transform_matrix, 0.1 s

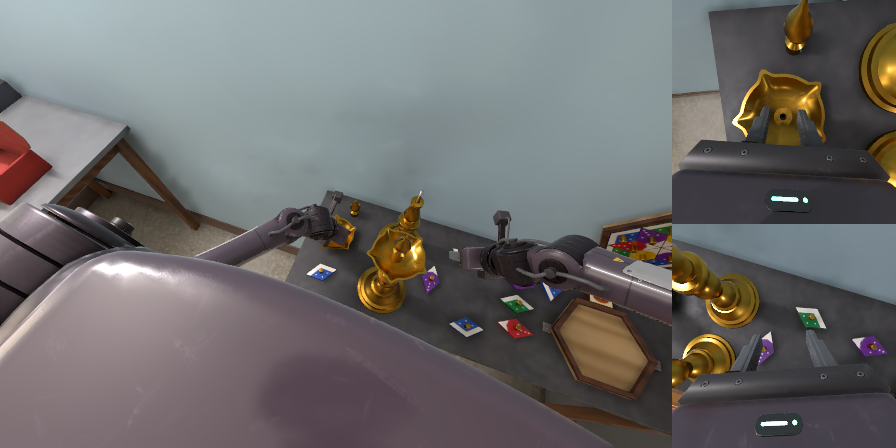R 514 -141 145, 40 22 -89, 48 -88 0, 60. L 473 210 31, 40 -3 -92, -8 -100 0, 37. Base. Camera 114 29 817, 43 22 -88, 45 -89 0
right matrix: 0.784 0.477 0.397 0.514 0.424 -0.879 0.219 -0.141 0.453 -0.003 -0.891 0.145; gripper: 0.060
left matrix: 0.915 -0.079 0.395 0.473 -0.071 -0.997 -0.034 0.210 0.396 0.003 -0.918 0.031; gripper: 0.037
base: 0.000 0.000 0.000

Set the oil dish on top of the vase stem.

left matrix: 0.915 -0.079 0.395 0.473 -0.071 -0.997 -0.033 0.210 0.397 0.002 -0.918 0.030; gripper: 0.004
